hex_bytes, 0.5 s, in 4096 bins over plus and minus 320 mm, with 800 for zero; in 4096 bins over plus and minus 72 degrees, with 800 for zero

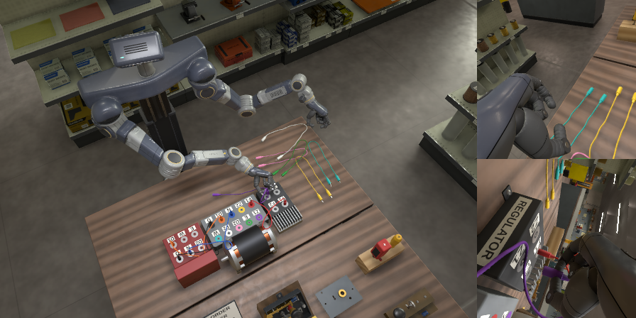R 56 1482 761, 25 45 -86, 96 0 27, 1, tips 18 35 106, 19 56 108, 7 45 63, -10 43 56, -22 42 51. L 298 1386 1053, -9 89 -44, -98 0 20, 14, tips 17 -26 107, 17 -68 108, 6 -43 74, -10 -40 66, -21 -39 59. Base. Camera 1587, -5 84 54, 100 5 0

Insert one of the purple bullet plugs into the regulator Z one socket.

73C7CE782800800800FFF7FF7E78107F781B816800800800800800800800800800800800800800800800D8D800800800800800800800800800800800800800800800800800800
